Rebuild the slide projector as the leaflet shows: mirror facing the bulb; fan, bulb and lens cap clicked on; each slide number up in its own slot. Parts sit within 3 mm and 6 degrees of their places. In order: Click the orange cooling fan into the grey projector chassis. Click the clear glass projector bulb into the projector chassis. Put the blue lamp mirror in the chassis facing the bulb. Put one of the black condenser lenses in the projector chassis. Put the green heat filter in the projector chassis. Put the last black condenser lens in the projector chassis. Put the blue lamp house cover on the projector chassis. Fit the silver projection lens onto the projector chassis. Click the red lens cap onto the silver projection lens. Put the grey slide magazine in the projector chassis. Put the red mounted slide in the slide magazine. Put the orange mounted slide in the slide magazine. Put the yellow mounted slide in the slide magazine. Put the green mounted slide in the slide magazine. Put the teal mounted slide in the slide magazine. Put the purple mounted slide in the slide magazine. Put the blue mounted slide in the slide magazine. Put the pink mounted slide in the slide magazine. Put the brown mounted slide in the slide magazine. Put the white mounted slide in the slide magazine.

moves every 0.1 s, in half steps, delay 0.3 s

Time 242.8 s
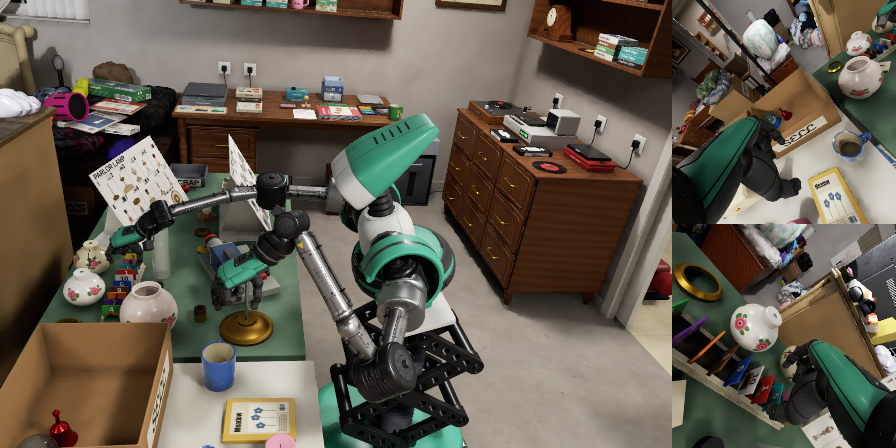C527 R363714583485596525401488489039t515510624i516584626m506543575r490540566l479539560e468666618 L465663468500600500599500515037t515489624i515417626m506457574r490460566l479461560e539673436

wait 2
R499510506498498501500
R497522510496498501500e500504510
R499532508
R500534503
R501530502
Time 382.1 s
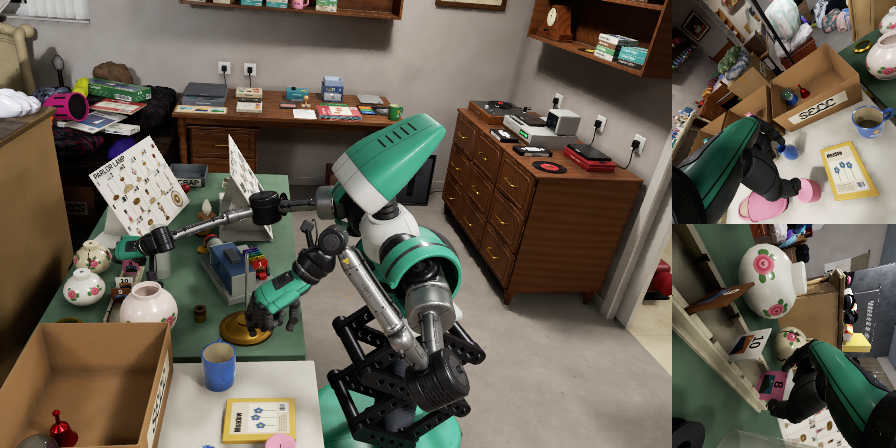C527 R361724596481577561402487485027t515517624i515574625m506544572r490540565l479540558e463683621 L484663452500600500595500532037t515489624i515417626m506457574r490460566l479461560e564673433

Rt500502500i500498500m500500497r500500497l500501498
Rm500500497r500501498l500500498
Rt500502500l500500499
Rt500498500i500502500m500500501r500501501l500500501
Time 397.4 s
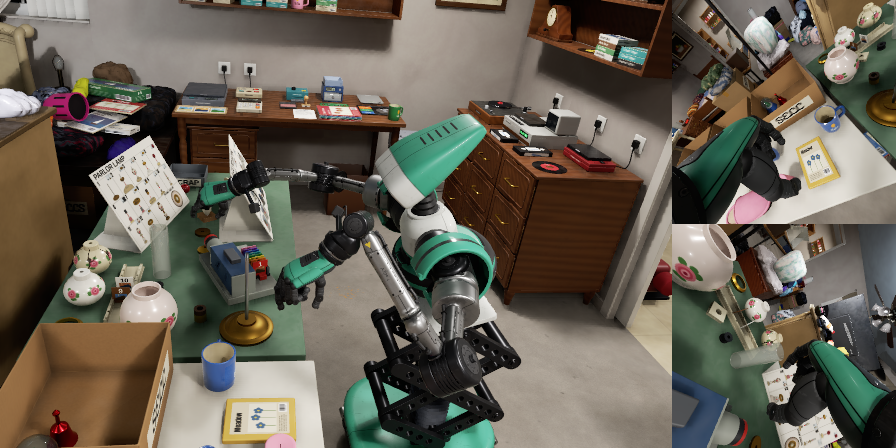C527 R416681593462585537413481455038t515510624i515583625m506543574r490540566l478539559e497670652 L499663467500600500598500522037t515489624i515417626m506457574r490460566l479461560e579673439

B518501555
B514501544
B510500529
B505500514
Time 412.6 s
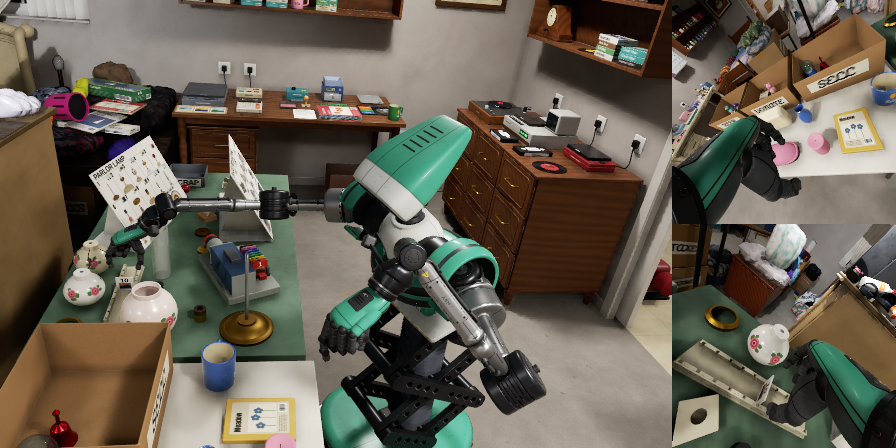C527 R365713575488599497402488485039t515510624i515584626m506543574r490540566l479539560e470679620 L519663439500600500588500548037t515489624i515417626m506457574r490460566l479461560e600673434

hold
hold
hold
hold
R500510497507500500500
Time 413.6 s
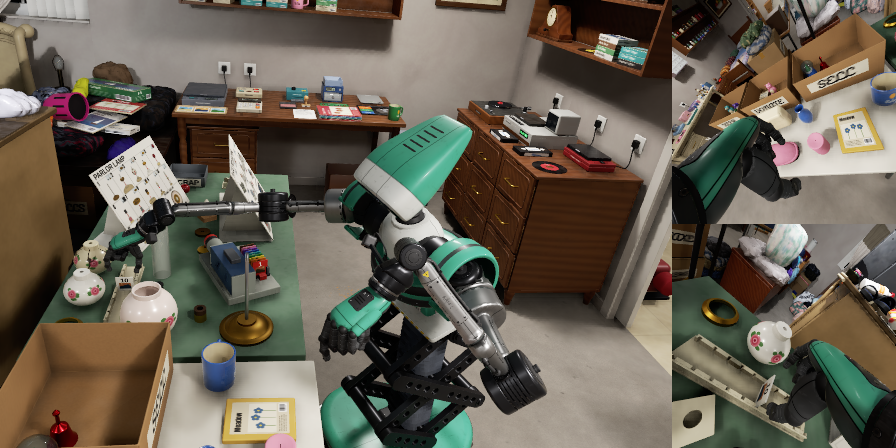C527 R364717575486599504402487484039t515510624i515584626m506543574r490540566l479539560e469680618 L519663439500600500588500548037t515489624i515417626m506457574r490460566l479461560e600673434

hold
R502504499
hold
R500500500
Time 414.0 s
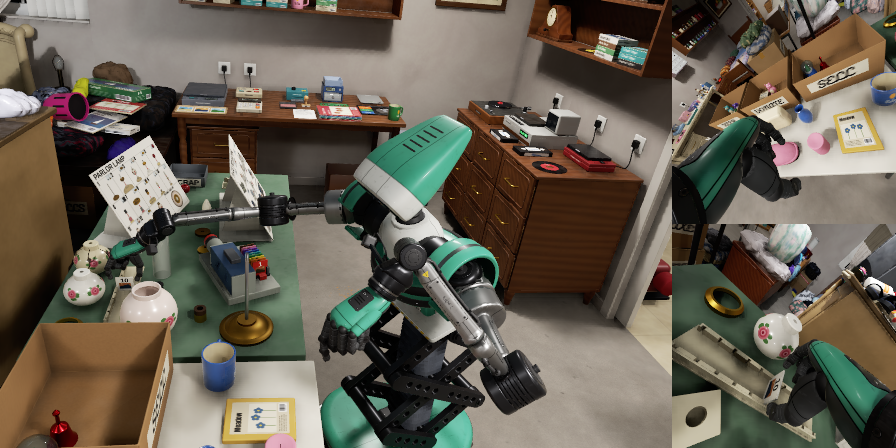C527 R364723575486599506402487484039t515510624i515584626m506543574r490540566l479539560e470682617 L519663439500600500588500548037t515489624i515417626m506457574r490460566l479461560e600673434

hold
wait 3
Rt500504500i500498500
Rt500506500i500496500
Ri500496500
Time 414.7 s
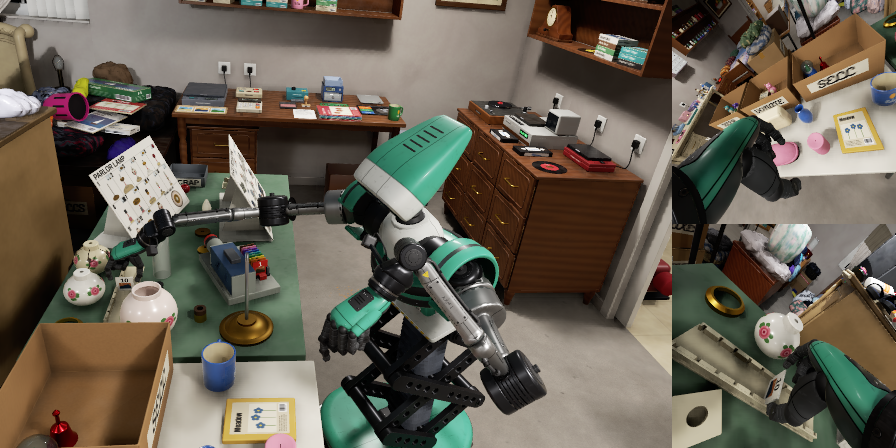C527 R364723575486599506402487484038t515510624i515584626m506543574r490540566l479539560e470682617 L519663439500600500588500548037t515489624i515417626m506457574r490460566l479461560e600673434

Rt500504500i500495500
Rt500504500i500495500
Rt500498500i500495500
Rt500502500i500497500
Rt501507499i501494499m500500499r500500498l500501498
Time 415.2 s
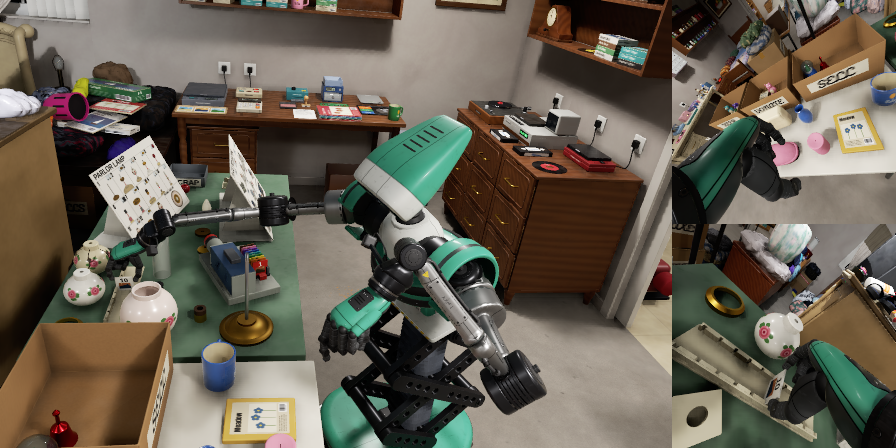C527 R364723575486599506402487484031t515515624i515579626m506543574r490540566l479539560e470682617 L519663439500600500588500548037t515489624i515417626m506457574r490460566l479461560e600673434

Rt501513499i501491499m500500497r500500497l501500497
Rl501500497
Rt500513498i501488498m500500497r500500497l501501497
Rm500500497r500500497l501500497
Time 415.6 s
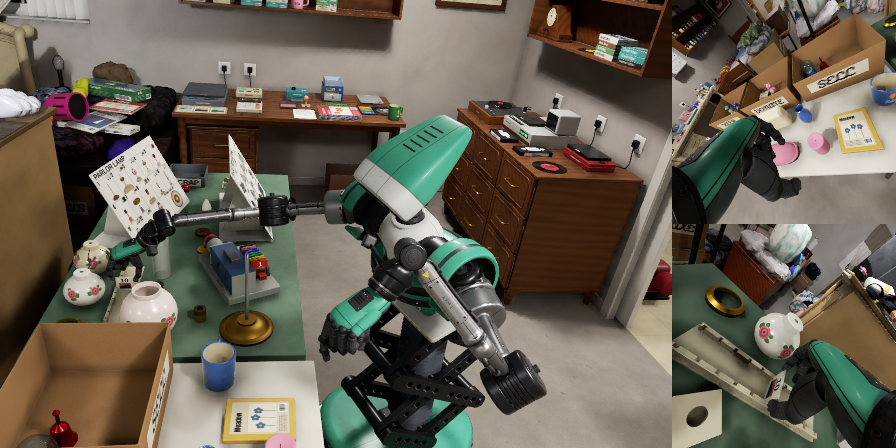C527 R364723575486599506402487484030t515515624i515577625m506543573r490540565l479539559e470682617 L519663439500600500588500548037t515489624i515417626m506457574r490460566l479461560e600673434

Rm500500497l500500498
Rm500500497r500500497l500500498
R500498500
Rm500500497r500501497l500501498
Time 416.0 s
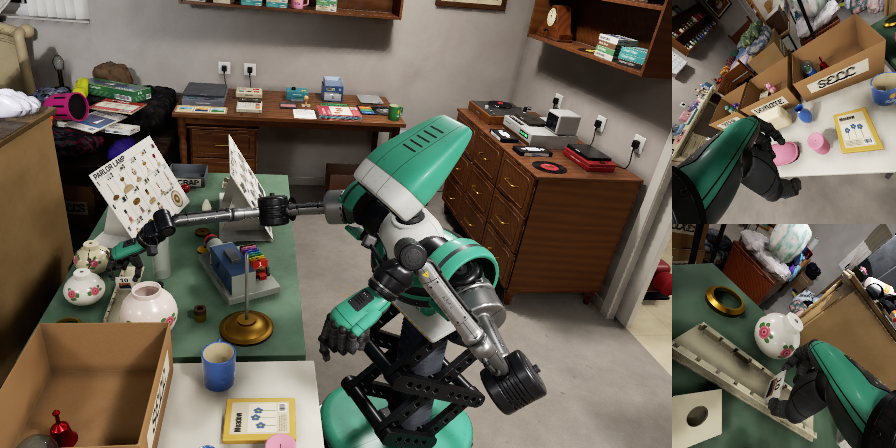C527 R364723575486599506402487484028t515516624i515576625m506543568r490540561l479539555e470682617 L519663439500600500588500548037t515489624i515417626m506457574r490460566l479461560e600673434

hold
hold
Rm500501498r500501499l500501499
hold
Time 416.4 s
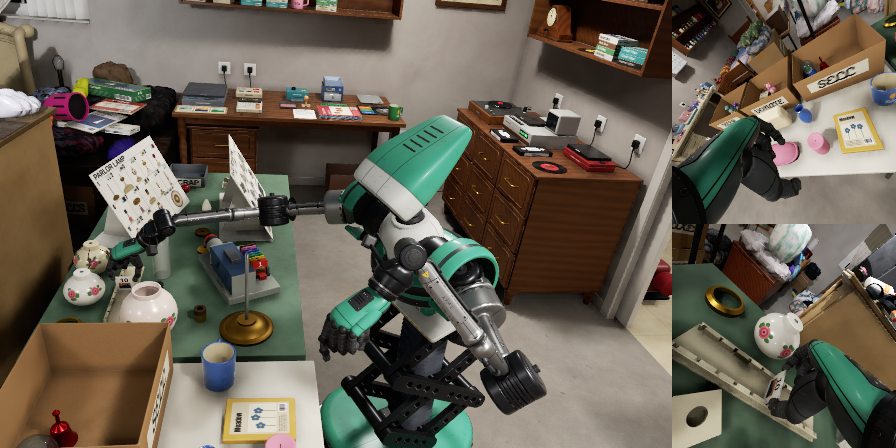C527 R364723575486599506402487484029t515516624i515576625m506543565r490541557l479540552e470682617 L519663439500600500588500548037t515489624i515417626m506457574r490460566l479461560e600673434

hold
R500478500m500501499r499501499l500501499
R502458499e495478504
R508442501
R519438506500498500500
R542438513498494501500
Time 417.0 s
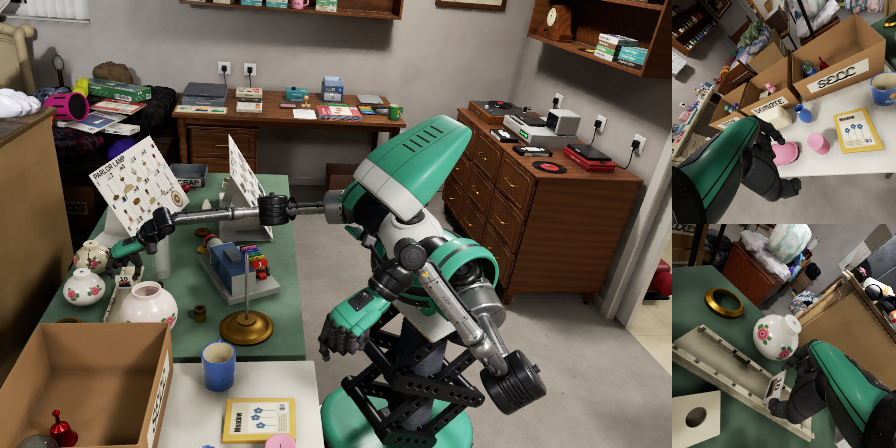C527 R364719575486599506402487484029t515516624i515576625m506545563r490542556l478542551e469680617 L519663439500600500588500548037t515489624i515417626m506457574r490460566l479461560e600673434

R567438519496490501500
R583444527496486501500
R590450533496484501500
R591458541496484501500
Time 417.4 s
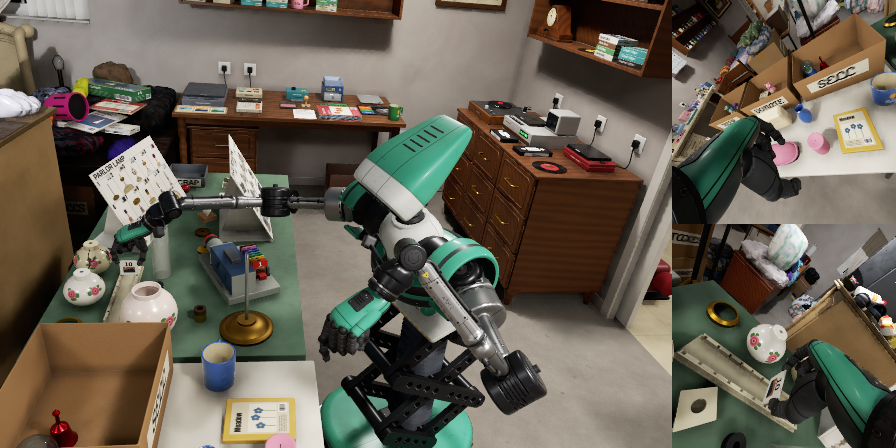C527 R373706577485599504403486480029t515516624i515576625m506545563r490542556l478542551e472678629 L519663439500600500588500548037t515489624i515417626m506457574r490460566l479461560e600673434

R592466549494482499500
R589474555494482499500
R587482562494484499500
R585488566494484499500
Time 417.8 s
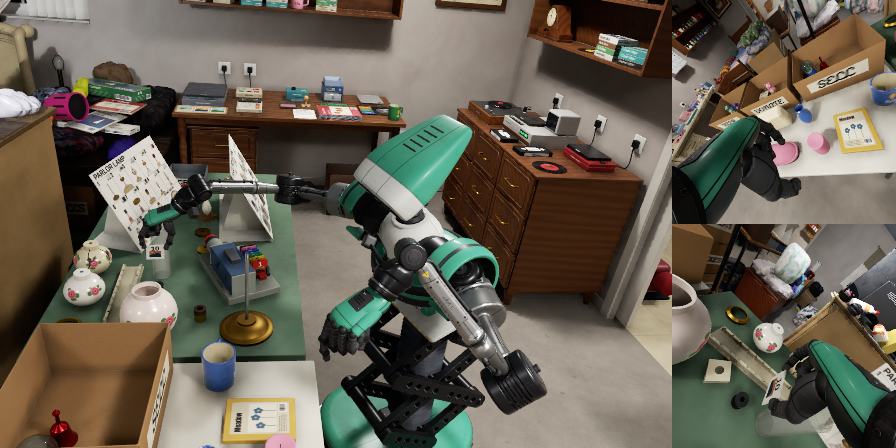C527 R389698584482598500406483471029t515516624i515576625m506545563r490542556l478542551e480676645 L519663439500600500588500548037t515489624i515417626m506457574r490460566l479461560e600673434

R583492570494484499500t502512498
R581494574494486499500e610440560
R579496575496488498500
R578496577496490498500
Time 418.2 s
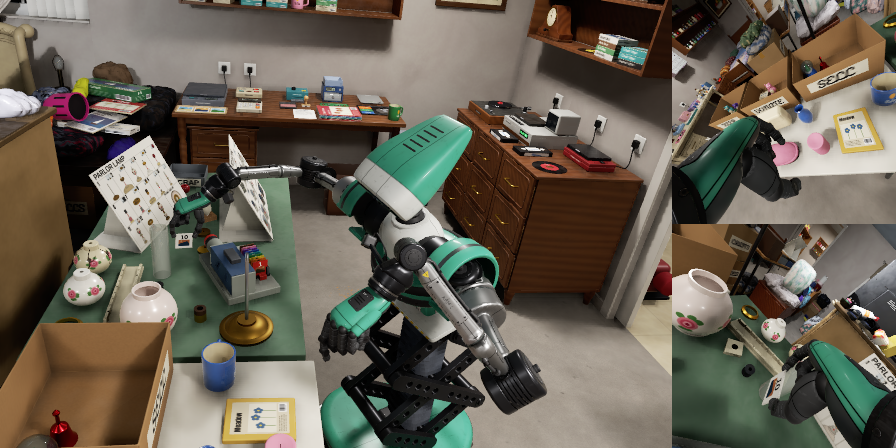C527 R407695597481598495410481461029t515516624i515576625m506545563r490542556l478542551e497667664 L519663439500600500588500548037t515489624i515417626m506457574r490460566l479461560e600673434

R578500574497492500500
R582506569497494500500
R584516562497494500500e609490508
R578526547e597502502
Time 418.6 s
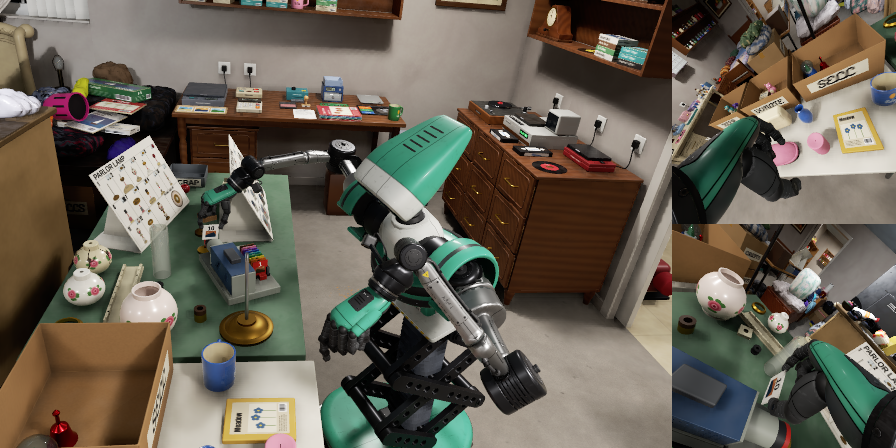C527 R426694614481598491414479454029t516516624i515576625m506545563r490542556l478542551e527653676 L519663439500600500588500548037t515489624i515417626m506457574r490460566l479461560e600673434

R568532531
R552530516
R533522508499498498500
R515512504t499512499
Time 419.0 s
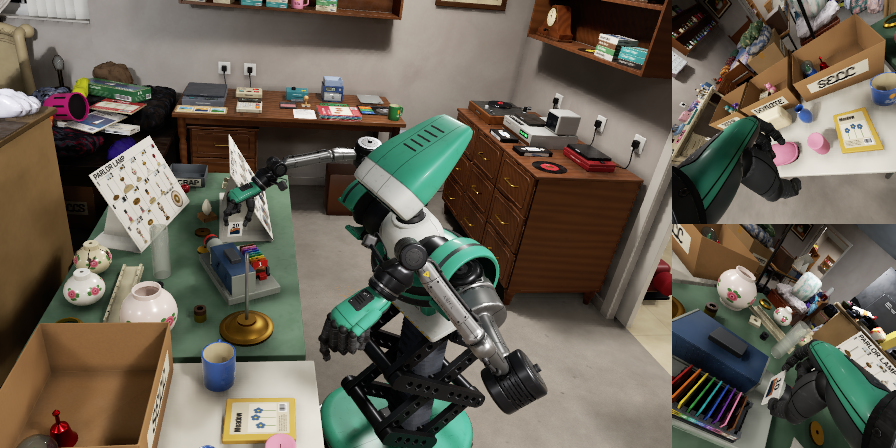C527 R441698624480598490415478452029t516516624i515576625m506545563r490542556l478542551e544652677 L519663439500600500588500548037t515489624i515417626m506457574r490460566l479461560e600673434

hold
hold
Rt501513498
hold
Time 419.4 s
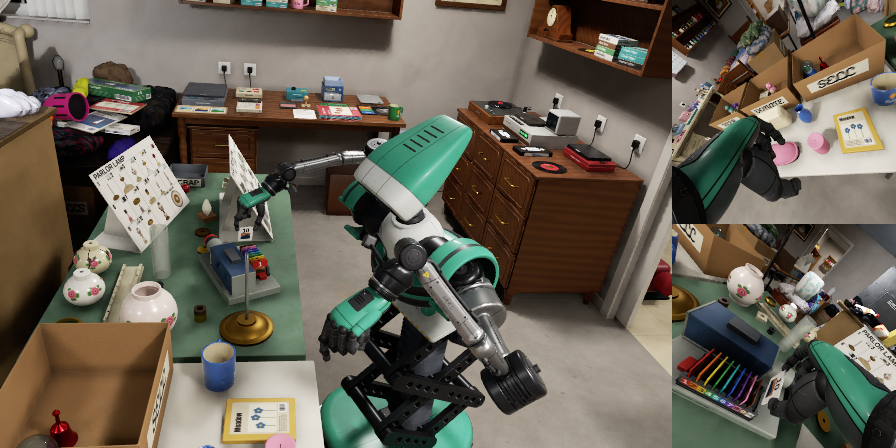C527 R447702625481598489416478451030t515516624i515576625m506545563r490542556l478542551e553652676 L519663439500600500588500548037t515489624i515417626m506457574r490460566l479461560e600673434

hold
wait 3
R504504502497500502500
R505510504495502506500
R504518502495500506500
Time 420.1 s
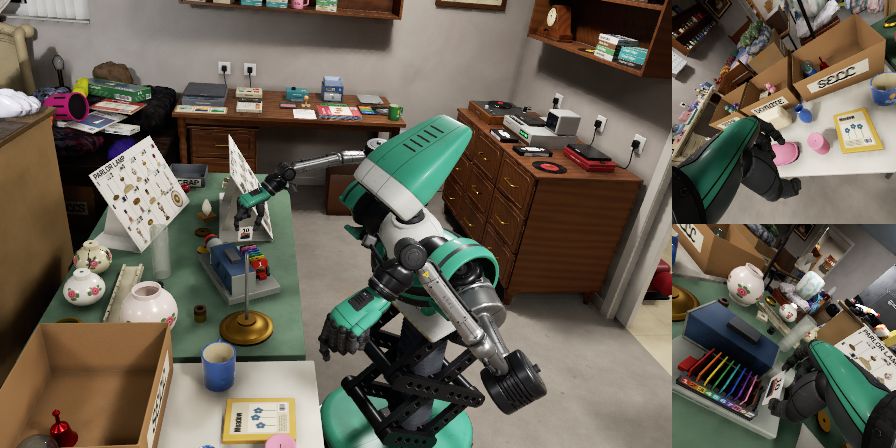C527 R447702625481598489416478451029t515516624i515576625m506545563r490542556l478542551e553652676 L519663439500600500588500548037t515489624i515417626m506457574r490460566l479461560e600673434

R503526500
R500526500
R500524500
R500518500
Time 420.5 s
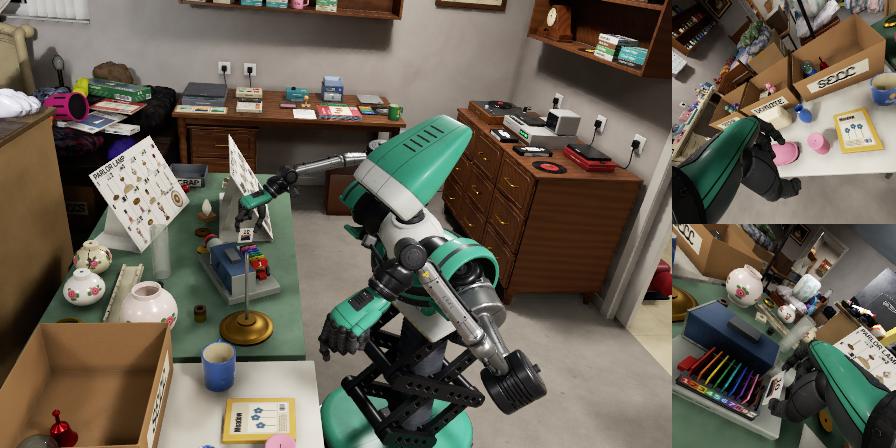C527 R447705625478597486416474452029t515516624i515576625m506545563r490542556l478542551e555654676 L519663439500600500588500548037t515489624i515417626m506457574r490460566l479461560e600673434

R501512502
R502506503
R505504504
R503506500502502496500
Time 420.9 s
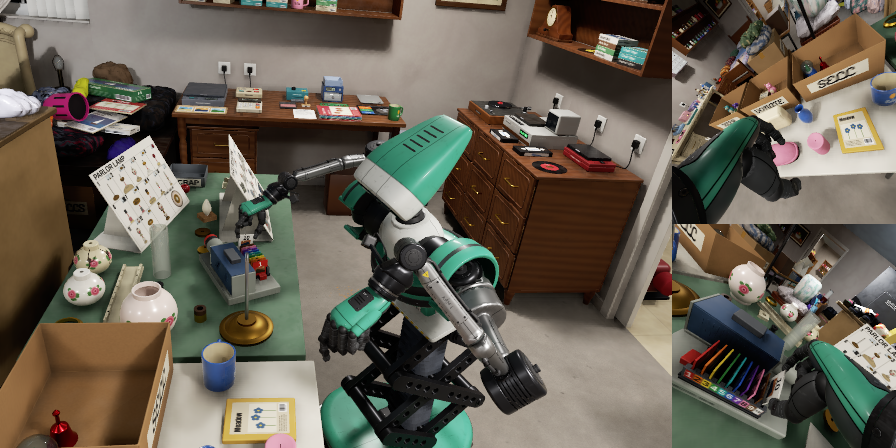C527 R447710625478597486416474452029t515516624i515576625m506545563r490542556l478542551e554653676 L519663439500600500588500548037t515489624i515417626m506457574r490460566l479461560e600673434

R499510498504502492500
R495516496506500488500
R492520496508500487500
R493520498507500490500
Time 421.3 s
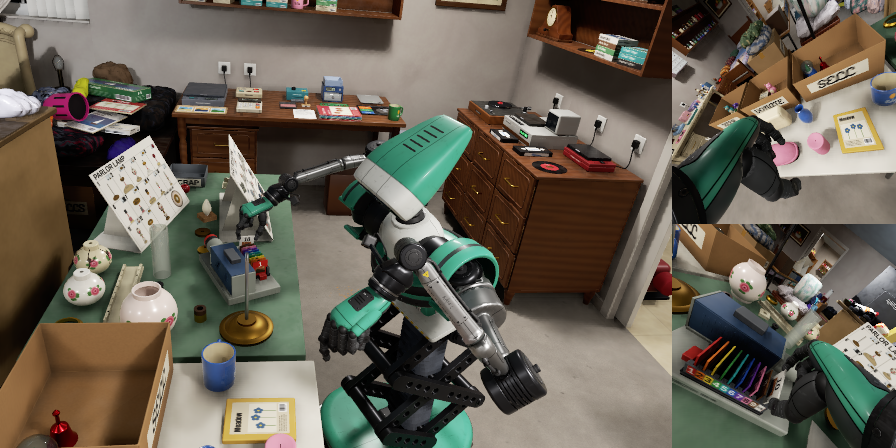C527 R448711626480597487416476452029t515517624i515577625m506545563r490542556l478542551e553652676 L519663439500600500588500548037t515489624i515417626m506457574r490460566l479461560e600673434

R496516498506500491500
R499510498
R500508500
hold
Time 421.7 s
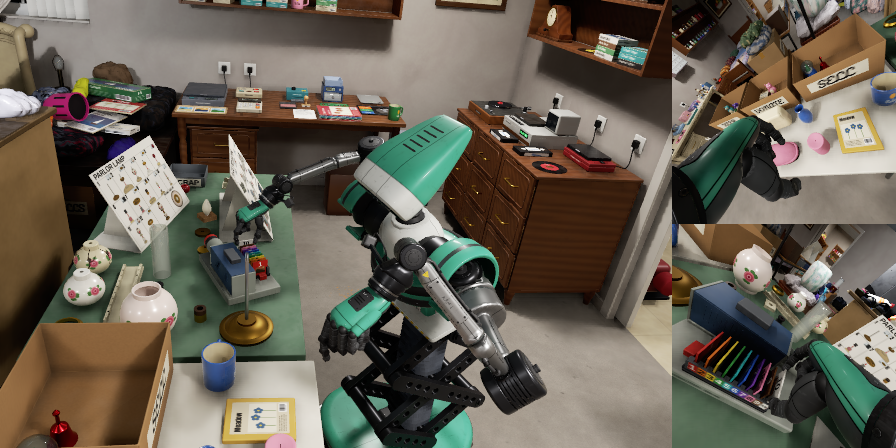C527 R446716625488599491414485451029t515517624i515577625m506545563r490542556l478542551e546650676 L519663439500600500588500548037t515489624i515417626m506457574r490460566l479461560e600673434

hold
hold
R501486502500500503500
R503472500498500504500
